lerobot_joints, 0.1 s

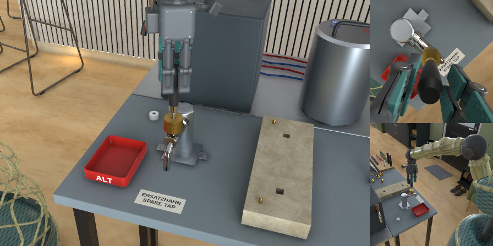R joints 159 -13 5 97 12 -61 163, 722 -62 246, 0 0 -100, 36 -93 0, 36. Torso joints 433. Camera 858 -672 595, -15 80 -59, 98 20 3
{"j1.pos": 158.8, "j2.pos": -13.2, "j3.pos": 5.3, "j4.pos": 96.8, "j5.pos": 11.6, "j6.pos": -61.1, "j7.pos": 163.3, "grip.pos": 32, "t1.pos": 432.7}

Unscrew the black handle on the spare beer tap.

{"j1.pos": 158.8, "j2.pos": -13.1, "j3.pos": 5.3, "j4.pos": 96.7, "j5.pos": 11.5, "j6.pos": -61.1, "j7.pos": 163.2, "grip.pos": 0, "t1.pos": 432.7}
